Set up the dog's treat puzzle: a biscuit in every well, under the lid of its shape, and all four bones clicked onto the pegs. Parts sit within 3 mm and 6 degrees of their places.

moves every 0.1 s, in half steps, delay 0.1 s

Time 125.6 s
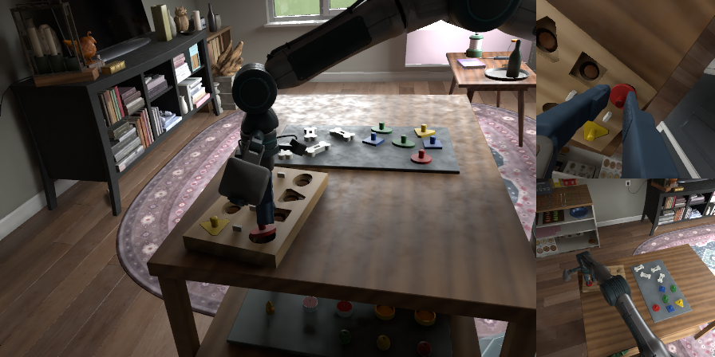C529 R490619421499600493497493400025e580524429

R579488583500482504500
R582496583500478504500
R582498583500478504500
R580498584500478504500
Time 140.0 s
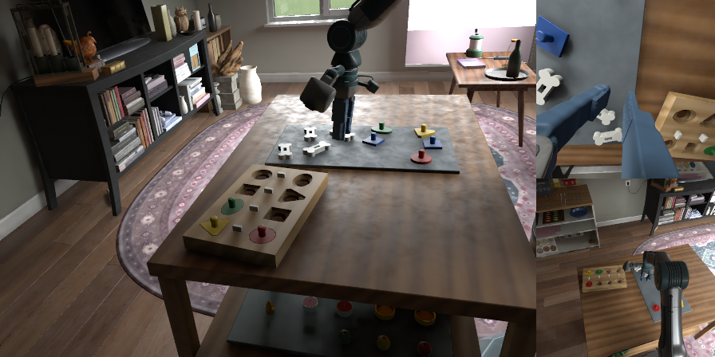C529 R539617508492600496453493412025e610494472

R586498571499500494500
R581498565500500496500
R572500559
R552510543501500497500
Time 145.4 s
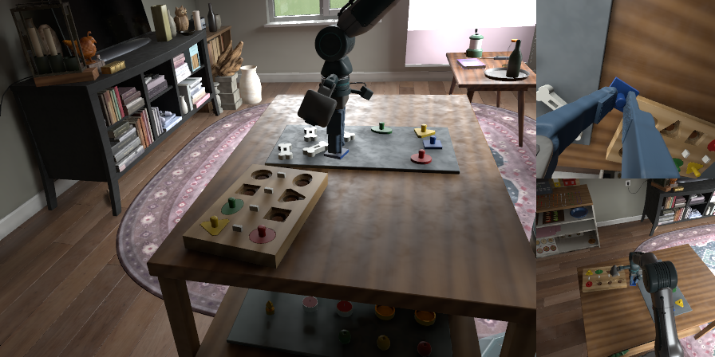C529 R530617483499600493471493405015e604495462

R438496411498488501500
R438498411498490501500
R438498411499490503500
R438498411501488502500
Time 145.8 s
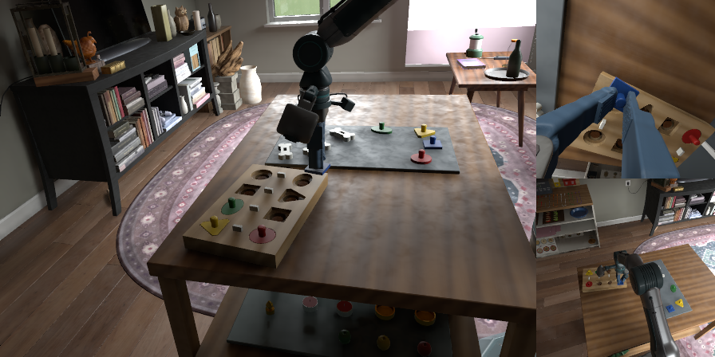C529 R517617464499600493478493403015e597500453

R438496411498488501500
R439496413498490501500
R440498415498492501500
R446508425
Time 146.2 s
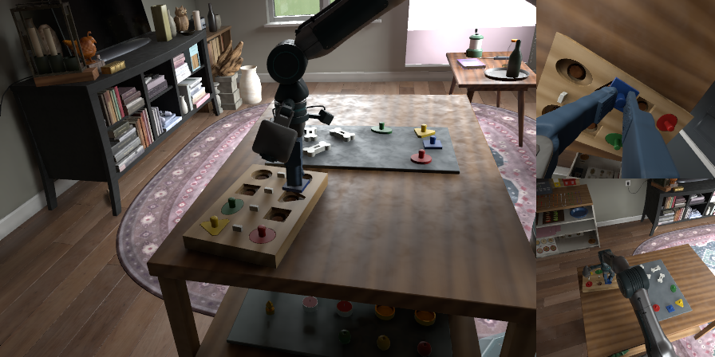C529 R503617446500600493486494401015e589508444

R457518438499496503500
R472526463499498503500
R487528480
R498522497
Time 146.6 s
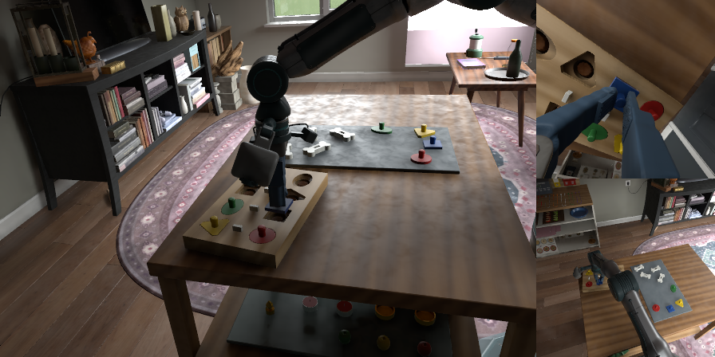C529 R495622435500600494488494401015e583518437

R502512499
hold
hold
hold
hold
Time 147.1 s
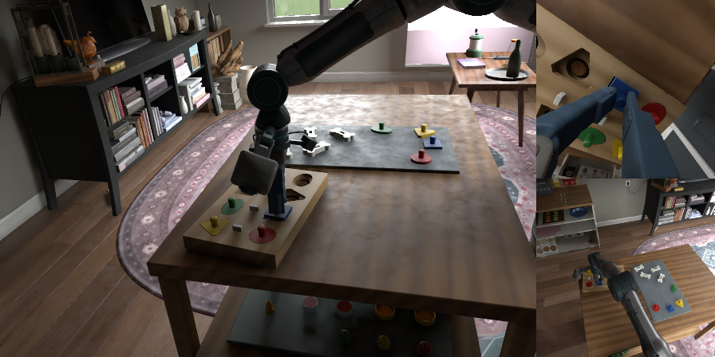C529 R494624434499600493488493401015e582520437

hold
hold
R502498503
R503498505
hold
R504496502
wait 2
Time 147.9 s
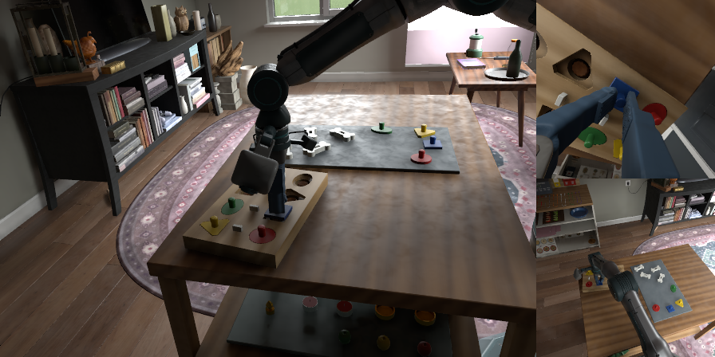C529 R494624435499600493488493401015e582520437

R501498502
R499500503500498500500
R501504502
R503506501
R503508501
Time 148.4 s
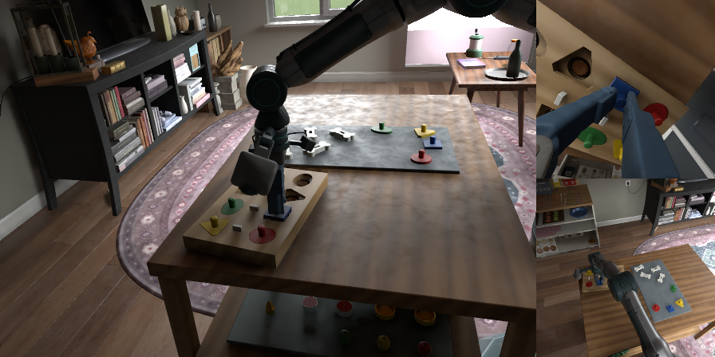C529 R494625435499600493489493401015e582520437

R503510501
hold
hold
hold
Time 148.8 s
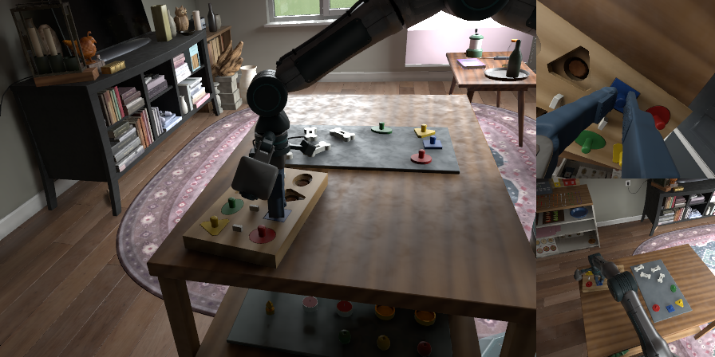C529 R494627435499600493489493401015e581522437

R503496501500500500510
hold
hold
R504498502
R504484502
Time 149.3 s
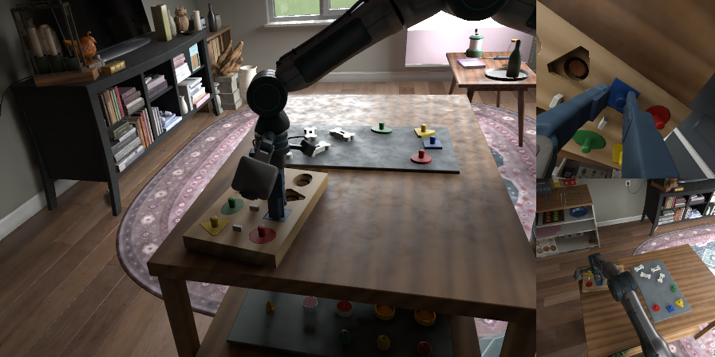C529 R494627435499600493489493401025e581522437

R506460501
R522446512
R553450536
R578466558499498503500
